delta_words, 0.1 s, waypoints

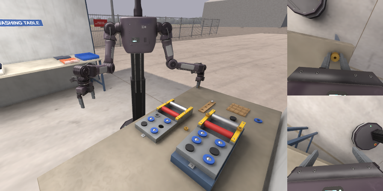R -368 452 749, 0 100 0, 23 0 97, 110. L 588 604 1309, 0 100 0, 64 0 77, 27. Base. Camera 619, 0 48 88, 100 0 0

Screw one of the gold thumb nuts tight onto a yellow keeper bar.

R right 0 cw 1 L left 7 up 40 near 15 cw 1 close 11 B500500500
